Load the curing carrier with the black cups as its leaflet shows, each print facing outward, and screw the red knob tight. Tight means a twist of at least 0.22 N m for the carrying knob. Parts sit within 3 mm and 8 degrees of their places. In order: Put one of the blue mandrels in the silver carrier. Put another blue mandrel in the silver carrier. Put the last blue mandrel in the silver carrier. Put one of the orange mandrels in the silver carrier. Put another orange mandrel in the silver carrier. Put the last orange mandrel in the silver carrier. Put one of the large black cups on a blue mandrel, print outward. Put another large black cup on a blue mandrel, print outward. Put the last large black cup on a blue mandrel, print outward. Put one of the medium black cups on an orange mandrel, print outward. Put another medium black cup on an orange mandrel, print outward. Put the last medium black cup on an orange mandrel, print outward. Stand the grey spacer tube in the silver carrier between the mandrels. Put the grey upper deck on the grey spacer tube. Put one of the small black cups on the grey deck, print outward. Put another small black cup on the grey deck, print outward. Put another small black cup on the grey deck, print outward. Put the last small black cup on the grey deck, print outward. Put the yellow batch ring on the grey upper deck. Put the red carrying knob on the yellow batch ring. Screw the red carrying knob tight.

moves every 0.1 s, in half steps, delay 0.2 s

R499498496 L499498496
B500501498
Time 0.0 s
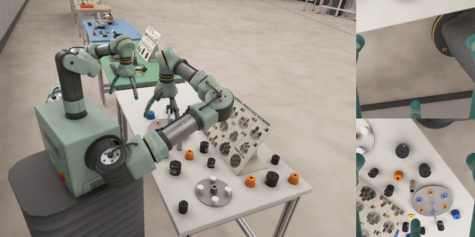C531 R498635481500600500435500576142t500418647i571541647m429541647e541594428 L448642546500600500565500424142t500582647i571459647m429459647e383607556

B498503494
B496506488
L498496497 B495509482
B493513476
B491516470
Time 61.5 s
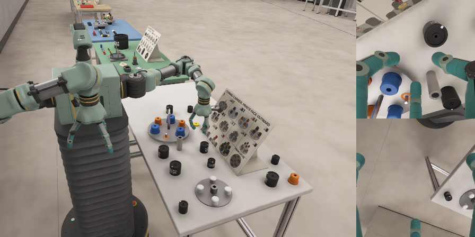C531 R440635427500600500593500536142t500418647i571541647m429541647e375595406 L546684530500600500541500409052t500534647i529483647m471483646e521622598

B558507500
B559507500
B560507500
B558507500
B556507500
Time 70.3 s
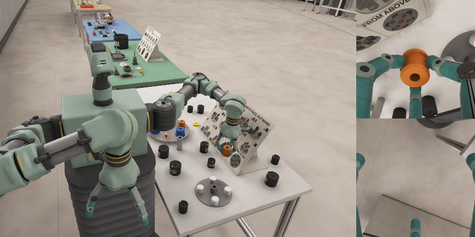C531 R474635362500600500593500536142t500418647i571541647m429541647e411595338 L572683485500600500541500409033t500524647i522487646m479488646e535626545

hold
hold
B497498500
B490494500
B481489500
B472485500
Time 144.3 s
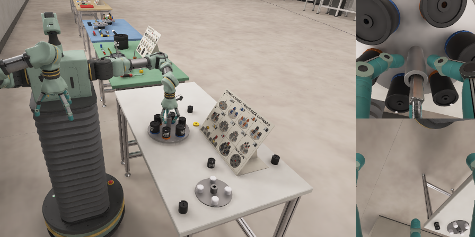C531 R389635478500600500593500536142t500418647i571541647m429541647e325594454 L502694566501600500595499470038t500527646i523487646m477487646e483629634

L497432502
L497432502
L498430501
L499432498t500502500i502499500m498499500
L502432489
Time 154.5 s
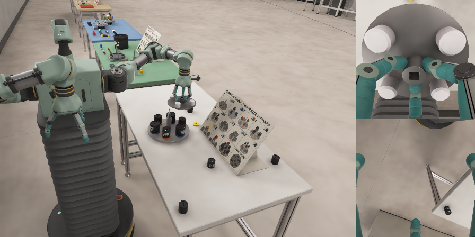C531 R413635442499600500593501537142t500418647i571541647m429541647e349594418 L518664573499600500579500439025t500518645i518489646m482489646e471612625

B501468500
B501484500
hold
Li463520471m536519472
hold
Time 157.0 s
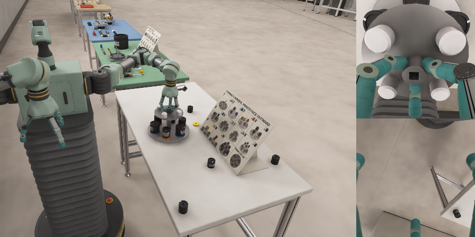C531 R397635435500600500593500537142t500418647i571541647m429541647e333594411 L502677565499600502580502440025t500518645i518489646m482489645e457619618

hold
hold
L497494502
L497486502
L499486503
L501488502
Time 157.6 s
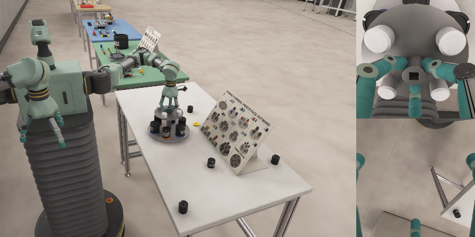C531 R397635435500600500593500537142t500418647i571541647m429541647e333594411 L502677565499600502580502440025t500518645i518489646m482489645e457619618

L499494503
hold
L497500502
L497502499
R498498501 L497504499
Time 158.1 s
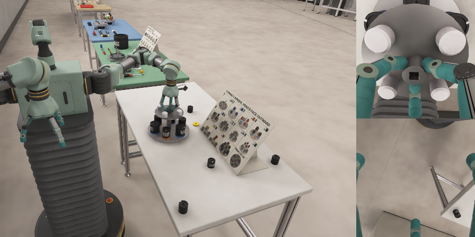C531 R397635435500600500593500537142t500418647i571541647m429541647e333594411 L502676565499600502580502440025t500518645i518489646m482489645e457618618

L497504499
hold
L497498502
hold
hold
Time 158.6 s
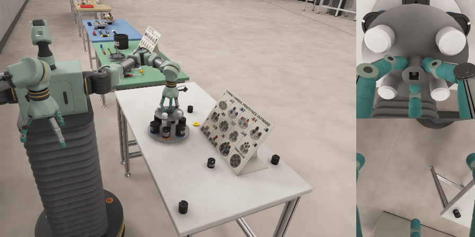C531 R397635435500600500593500537142t500418647i571541647m429541647e333594411 L502678565499600502580502440025t500518645i518489646m482489645e457619618

hold
L496510501
L496524501
L496532501502498499500
L497532499t500480490i469515479m529515480
L497520499t500493497i488506495m511506495
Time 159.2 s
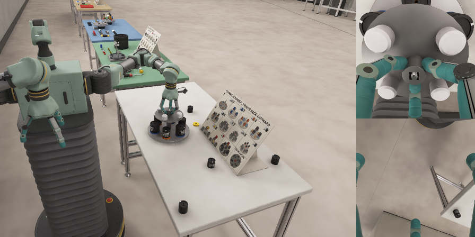C531 R397635435500600500593500537142t500418647i571541647m429541647e333594411 L502681565499600502580502441025t500518645i518489646m482489645e457620618

Lt500501500i501500500m499500500
Lt500502500i502499500m499499500
L497502502t500503500i502498500m498499500
Lt500503500i502498500m497498500
Lt500503500i502498500m497498500
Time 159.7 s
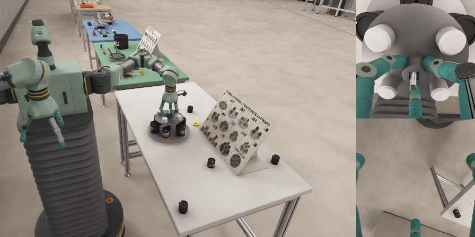C531 R397635435500600500593500537142t500418647i571541647m429541647e333594411 L502684565499600502581502441030t500521646i521488646m480488646e457622618

Lt500503500i502499500m498499500
Lt500503500
Lt500503500i501500500m499500500
Lt500502501i501500500m499500501
hold
hold
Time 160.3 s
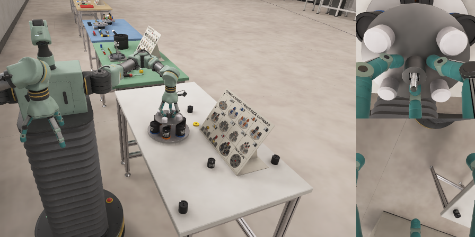C531 R397635435500600500593500537142t500418647i571541647m429541647e333594411 L502685565499600502581502441039t500527647i524486647m476486647e457622618

L498480501t500506500i505497500m495497500e502498499
L498462501e502488499
L497444502e498480501
L497434499t500502500
L497432495497500499500m499500500
L499434484
L504446453497502499500
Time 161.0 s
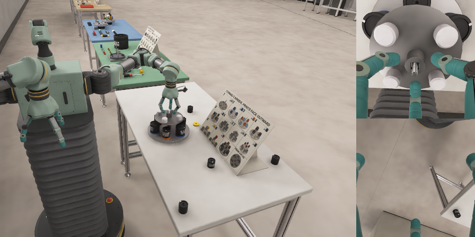C531 R397635435500600500593500537142t500418647i571541647m429541647e333594411 L502677565499600502581502441050t500533647i528483647m472483647e457619618

L509464415497506499500
L513492379497510499500e605514434
L516516355497516499500e622526416
L516530345497522499500e626530398
L517534342497526499500e621528384
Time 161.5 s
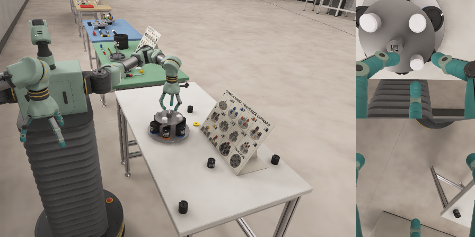C531 R397635435500600500593500537142t500418647i571541647m429541647e333594411 L504667552500600500579500439050t500533647i529483647m471483647e467615612

L514534342499528498500e613526372
L514534342499530498500e604528359
L516536340499532498500
L516536340499532498500
L516536340500532500500
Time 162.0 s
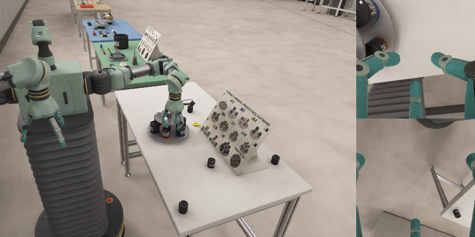C531 R397635435500600500593500537142t500418647i571541647m429541647e333594411 L508675517500600500566500425050t500533647i529483647m471484647e494621586

L516536340499532498500
L516534340497532499500
L517534342497530499500
L517534342499530498500
L517534342499530498500
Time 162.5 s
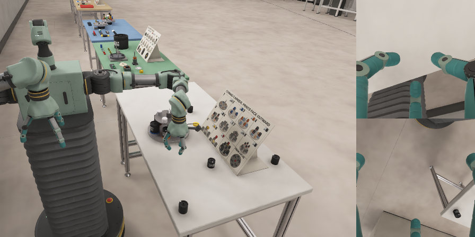C531 R397635435500600500593500537142t500418647i571541647m429541647e333594411 L513684481499600500545500411050t500533647i529483647m471484647e508628552

L516534340499528498500
L517534342499524498500
L517532349499518498500
L516530365498512497500
L512522394
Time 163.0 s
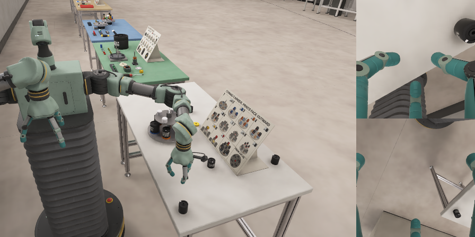C531 R397635435500600500593500537142t500418647i571541647m429541647e333594411 L517692445499600500525501403050t500533647i529483647m471484647e506633515

L509514428
L504504463
hold
L500496500
hold
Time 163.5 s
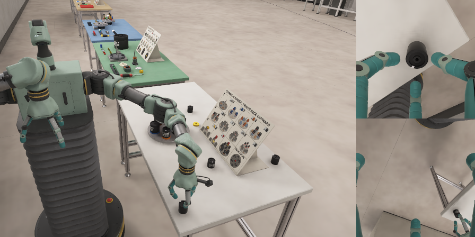C531 R397635435500600500593500537142t500418647i571541647m429541647e334594411 L520698423499600500519500402050t500533647i529483647m471484647e496635490

L498496501500500500500
hold
hold
hold
L496508505
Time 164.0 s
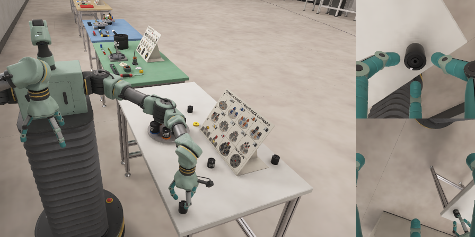C531 R397635435500600500593500537142t500418647i571541647m429541647e334594411 L521698422500600500519500402050t500533647i529483647m471484647e496635489

L495522506
L495538506
L495544503t500499500i500501500m501500500
L497538502t500495498i494504498m506503498
L497530502t500496500i497502500m503502500
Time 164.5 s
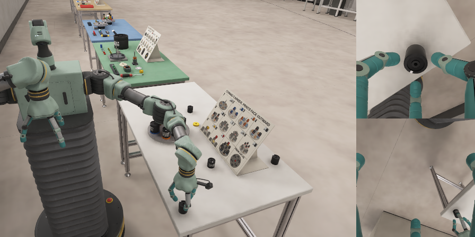C531 R397635435500600500593500537142t500418647i571541647m429541647e334594411 L520702423500600500520500402050t500533647i529483647m471484647e496637490

Lt500496500i496502500m504502500
Lt500497501i497501501m502502501
L497498502t500496500i496502500m503502500
Lt500496500i496502500m504502500
Lt500495500i496503500m504502500
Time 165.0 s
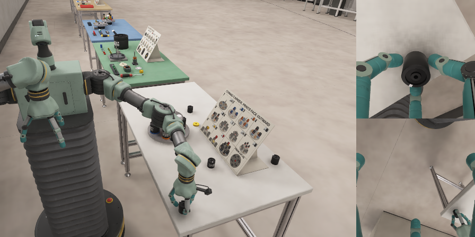C531 R397635435500600500593500537142t500418647i571541647m429541647e334594411 L520708423500600500519500402040t500528646i524486646m476486646e495641489

L497494502t500499500i499501500m501500500
L497480502t500494497i492505496m508505496
L497464502t500488495i484509492m516509492
L497446502t500484493i480512489m520512489
L495438506i481511490m519511490
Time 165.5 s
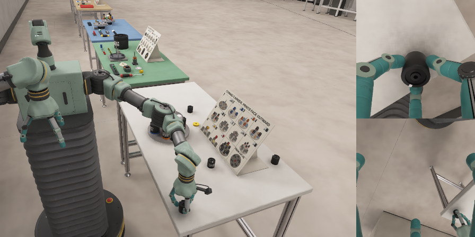C531 R397635435500600500593500537142t500418647i571541647m429541647e334594411 L520707423500600500520500402034t500525646i521488646m478487646e495640489

L492434523
L487438548502496499500
L483448585500486500500
L478456615500474500500
L473462640500458500500
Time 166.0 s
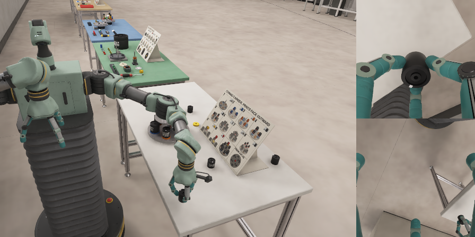C531 R397635435500600500593500537142t500418647i571541647m429541647e334594411 L519694427500600500521500402032t500524646i520488646m479488646e499634494

L469464651501442502500
L468466657501426502500
L468466657501416502500
L467466659501412502500
L469466658501410502500
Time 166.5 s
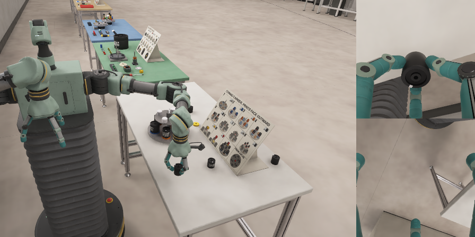C531 R397635435500600500593500537142t500418647i571541647m429541647e333594411 L514687458501600499557499418032t500524646i520488646m479488646e508631526

L469466658501410502500
L469466658501410502500
L469466658501410502500
L469466658501410502500
L468466657501410502500e428470645
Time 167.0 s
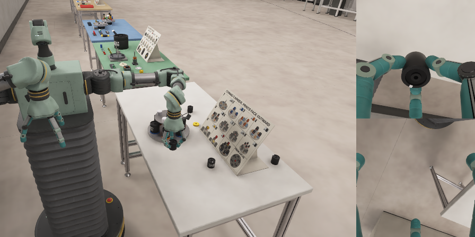C531 R397635435500600500593500537142t500418647i571541647m429541647e333594411 L507680493501600500596499472032t500524646i520488646m479488646e506626560

L468466657501412502500
L468466657501420502500
L469468655501432502500
L471476647501450502500e383488613
L472484631500466500500e387496593
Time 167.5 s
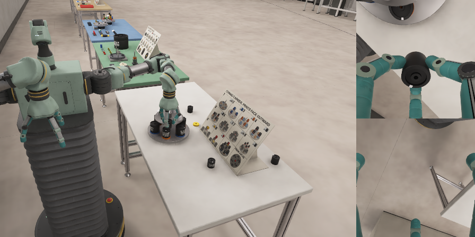C531 R397635435500600500593500537142t500418647i571541647m429541647e333594411 L501673528501600500593499537032t500524646i520488646m479488646e488619594

L478502598e410498567
L486514564501492502500e443498540
L493514532e474502518
hold
hold
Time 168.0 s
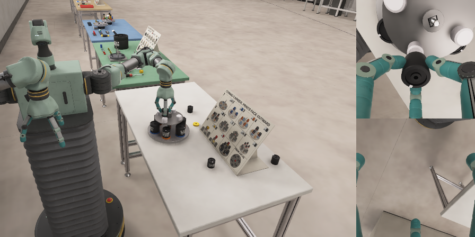C531 R397635435500600500593500537142t500418647i571541647m429541647e333594411 L496672551500600500584500555032t500524646i520488646m479488646e465617613

hold
hold
hold
hold
L497508499501502497500
